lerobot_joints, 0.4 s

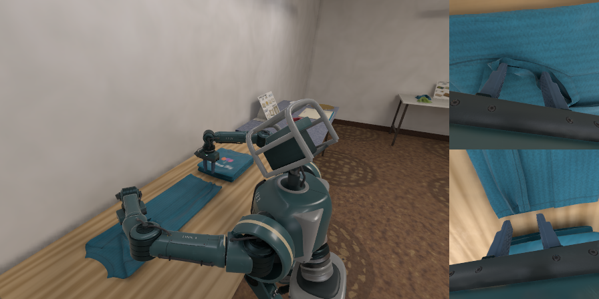R joints 103 42 -100 76 -81 91 -56, 549 -272 875, 1 0 -100, 100 0 1, 41. L joints 92 28 -100 61 -87 68 14, 645 195 791, 25 -9 -97, -34 -94 0, 55. Torso joints 247. Base. Camera -85 640 1530, 46 -78 -43, -86 -51 1
{"right_j1.pos": 102.9, "right_j2.pos": 42.1, "right_j3.pos": -99.7, "right_j4.pos": 76.5, "right_j5.pos": -80.5, "right_j6.pos": 91.0, "right_j7.pos": -56.1, "right_grip.pos": 37, "left_j1.pos": 91.9, "left_j2.pos": 28.2, "left_j3.pos": -100.2, "left_j4.pos": 61.4, "left_j5.pos": -87.5, "left_j6.pos": 67.8, "left_j7.pos": 13.6, "left_grip.pos": 50, "t1.pos": 247.0, "forward.pos": 0.0, "left.pos": 0.0, "turn_left.pos": 0.0}

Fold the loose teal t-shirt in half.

{"right_j1.pos": 102.9, "right_j2.pos": 42.1, "right_j3.pos": -99.7, "right_j4.pos": 76.5, "right_j5.pos": -80.5, "right_j6.pos": 91.0, "right_j7.pos": -56.1, "right_grip.pos": 37, "left_j1.pos": 90.6, "left_j2.pos": 22.8, "left_j3.pos": -98.8, "left_j4.pos": 50.2, "left_j5.pos": -86.1, "left_j6.pos": 68.0, "left_j7.pos": 7.7, "left_grip.pos": 50, "t1.pos": 247.0, "forward.pos": -0.1, "left.pos": 0.0, "turn_left.pos": 0.0}
